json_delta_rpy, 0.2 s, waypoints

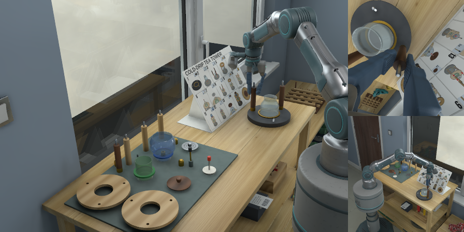R 570 -444 125, 0 1 -100, 95 31 0, 23. Base. Camera -190 1222 946, 52 -72 -46, -82 -57 -4

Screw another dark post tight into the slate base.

{"arm": {"position": {"x": 0.3, "y": -7.3, "z": 0.3}, "rotation": {"roll": -0.2, "pitch": -0.3, "yaw": -30.5}, "grip": 0.00}}
